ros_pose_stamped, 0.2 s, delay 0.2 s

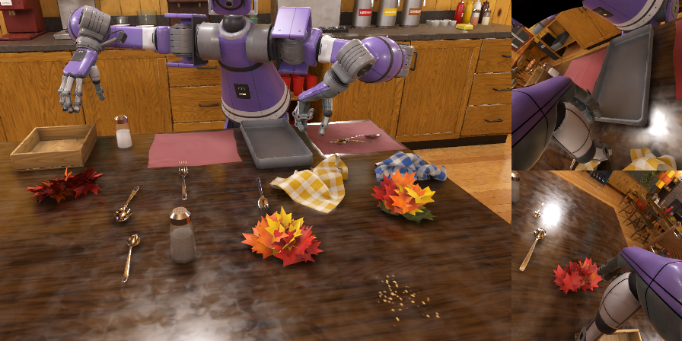R 497 -297 950, 0 0 -100, 100 0 0, 96, tips 15 -12 123, 21 106 124, 4 106 125, -13 107 122. L 374 300 887, 7 -4 -100, 43 90 0, 41, tips 15 -19 125, 24 -75 125, 6 -75 125, -10 -40 66. Base. Camera 1397 418 1258, -87 -24 -44, -26 97 0
right_pose: {position: {x: 0.4969, y: -0.2974, z: 0.9501}, orientation: {x: 0.707, y: 0.707, z: 0.000, w: 0.001}}
right_gripper: {position: 0.0960}
right_thumb: {thumb_x: 0.0149, thumb_y: -0.0120, thumb_z: 0.1231}
right_index: {index_x: 0.0211, index_y: 0.1056, index_z: 0.1242}
right_middle: {middle_x: 0.0039, middle_y: 0.1063, middle_z: 0.1253}
right_ring: {ring_x: -0.0126, ring_y: 0.1067, ring_z: 0.1216}
left_pose: {position: {x: 0.3742, y: 0.3000, z: 0.8875}, orientation: {x: 0.220, y: 0.975, z: -0.010, w: 0.040}}
left_gripper: {position: 0.0413}
left_thumb: {thumb_x: 0.0146, thumb_y: -0.0189, thumb_z: 0.1246}
left_index: {index_x: 0.0240, index_y: -0.0749, index_z: 0.1252}
left_middle: {middle_x: 0.0062, middle_y: -0.0754, middle_z: 0.1253}
left_ring: {ring_x: -0.0100, ring_y: -0.0405, ring_z: 0.0656}
base: {forward: 0.0000, left: 0.0000, turn_left: 0.000}

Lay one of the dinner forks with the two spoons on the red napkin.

right_pose: {position: {x: 0.4969, y: -0.2974, z: 0.9500}, orientation: {x: 0.707, y: 0.707, z: 0.000, w: 0.001}}
left_pose: {position: {x: 0.4416, y: 0.2757, z: 0.8877}, orientation: {x: 0.092, y: 0.993, z: -0.002, w: 0.072}}
left_gripper: {position: 0.0415}
left_thumb: {thumb_x: 0.0148, thumb_y: -0.0187, thumb_z: 0.1246}
left_index: {index_x: 0.0232, index_y: -0.0750, index_z: 0.1259}
left_ring: {ring_x: -0.0100, ring_y: -0.0405, ring_z: 0.0657}
base: {forward: -0.0003, left: 0.0000, turn_left: 0.000}
